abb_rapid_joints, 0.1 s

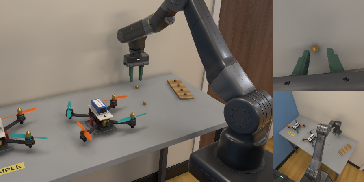R joints -8 51 65 0 64 17, 667 18 56, -1 0 -100, 15 99 0, 36. Torso joints 417. Camera -379 734 624, 74 -51 -45, -56 -83 3
MoveAbsJ [-7.9,51.2,65.3,0.1,63.8,16.6], vmax, fine, tool0;
g_MoveTo 35.6;
Set_torso [417.3];

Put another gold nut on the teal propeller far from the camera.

MoveAbsJ [-6.8,52.7,64.5,-0.1,62.9,11.2], vmax, fine, tool0;
